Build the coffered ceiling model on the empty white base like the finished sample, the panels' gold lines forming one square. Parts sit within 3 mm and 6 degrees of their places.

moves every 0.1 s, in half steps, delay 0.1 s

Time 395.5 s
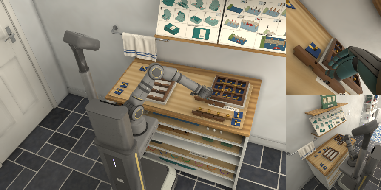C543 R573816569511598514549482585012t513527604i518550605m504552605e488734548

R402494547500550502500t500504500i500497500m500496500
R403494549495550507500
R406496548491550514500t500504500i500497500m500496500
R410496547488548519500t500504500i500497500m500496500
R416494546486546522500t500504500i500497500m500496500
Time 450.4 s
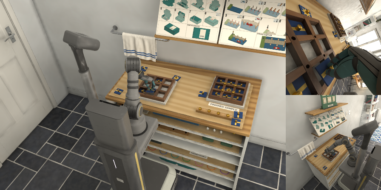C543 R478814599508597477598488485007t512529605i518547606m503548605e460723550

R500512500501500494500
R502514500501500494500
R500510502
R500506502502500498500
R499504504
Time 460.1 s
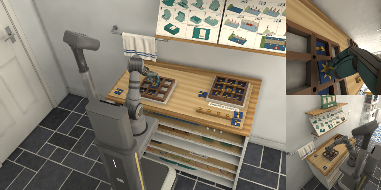C543 R485816616509598481594498533007t513529605i517548606m503548605e464723550

R499504504
R500504502504500501500
R502508500507500505500
R503510497512500506500
R503512497513500505500
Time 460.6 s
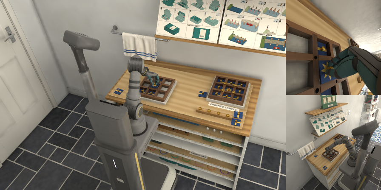C543 R485817616508598484594498533007t512529605i517548606m503548606e464724550

R503514495515500505500
R503514495518500506500
R505516493520500508500
R505514493520500508500
R503516493518500506500
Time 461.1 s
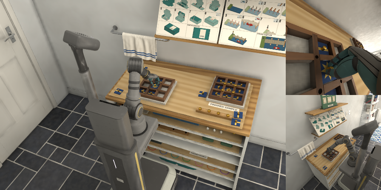C543 R485819616504600494595498533007t512529605i517547606m503549606e463722547

R503514493513500505500
R503514495511500504500
R503514495509500504500
hold
hold
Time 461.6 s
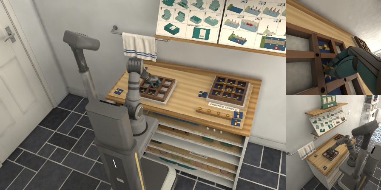C543 R485823615501600504595498532007t513529605i517547606m503549606e463721546

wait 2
Rt501504499i500498499
R502498500t500501500i500499500m500499500
Rt500499500i500501500m500501500
Rt500499500i500501500m500502500
Rt500498500i500502500m500503500
R502496500t500498500i500503500m500504500
R502480500t500497500i500503500m500505500
R500462502t500498500
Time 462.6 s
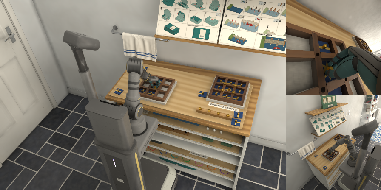C543 R485822615500600505595498532012t513526605i518551606m503550605e463721545

R497442515500496500500m500504501
R489436531500492500500i500503499m500502500
R479452562500480500500t500496500i500506500m500504500
R470476591498468498500
R463498615498458498500
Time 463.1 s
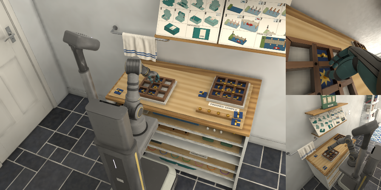C543 R483813620500600505593498538021t512523605i518556606m503556606e461719542

R458508631498452498500i500501500
R458512637498452498500
R456512639498450498500
R454514640500450498500e527572584
R454514640500450500500
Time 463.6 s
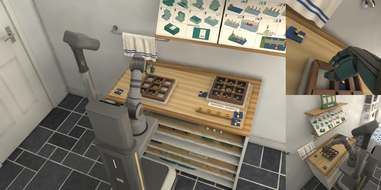C543 R475814645500600502577499564024t512521605i518558606m503558606e466728556

R454514640500452500500
R458512637498452500500
R460512622498452500500
R468512602498456500500
R477518579500468500500
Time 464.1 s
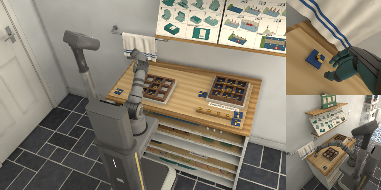C543 R466817671500600499552501585024t512521605i518558606m503558606e469745572

R483524561
R490520537
R496512519
R499504506
hold
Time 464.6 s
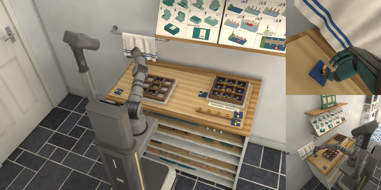C543 R463820681500600499542501591024t512521605i518558606m503558606e466759579

hold
hold
R502512500
R502528500502500500500t500505500i500496500m500496500
R502540498t500507500i500494500m500494500
R500542498t500507500i500493500m500494500
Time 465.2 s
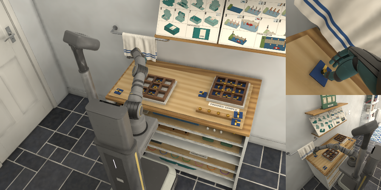C543 R463822681500600500542500591023t512522605i518557606m503557606e465760580

R500530498t500507499i500493499m500494499
R500518500t500502499i500493499m500494499
Ri500498500m500494500
R502502500t500502500i500499500m501500500
Rt501506498i500498499
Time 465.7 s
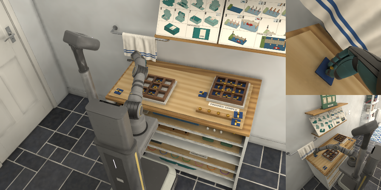C543 R463827681500600500542500591008t512528605i518548605m503549605e465761580

hold
Ri500497499m500498499
Rt500505499
R502496498
R503478495
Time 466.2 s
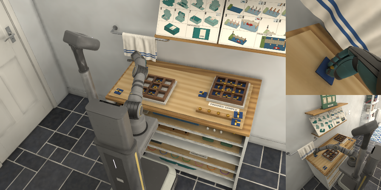C543 R463828681500600500542500591007t513530604i518548605m504549605e465761580

R504460489
R509446475500506502500
R514444462498516502500
R515456460497528505500
R514468464497540505500
